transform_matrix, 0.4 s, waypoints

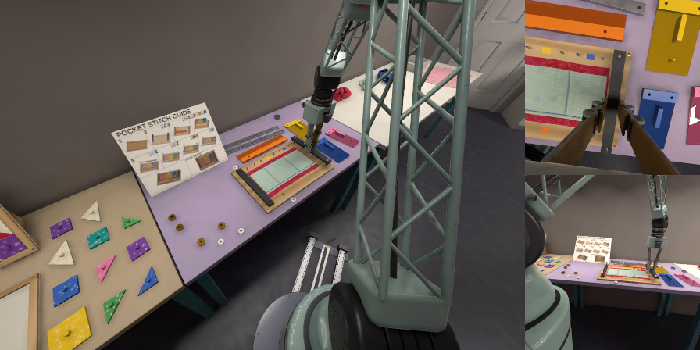R 760 -231 72, 0 0 -100, 42 -91 0, 27. Base. Head -13 48. Camera 57 192 705, 66 -15 -74, -23 -97 0
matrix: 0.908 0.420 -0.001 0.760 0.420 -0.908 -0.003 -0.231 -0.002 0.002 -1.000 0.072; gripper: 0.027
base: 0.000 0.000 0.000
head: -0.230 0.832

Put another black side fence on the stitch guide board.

matrix: 0.905 0.424 -0.003 0.760 0.424 -0.905 -0.002 -0.231 -0.003 0.000 -1.000 0.064; gripper: 0.000
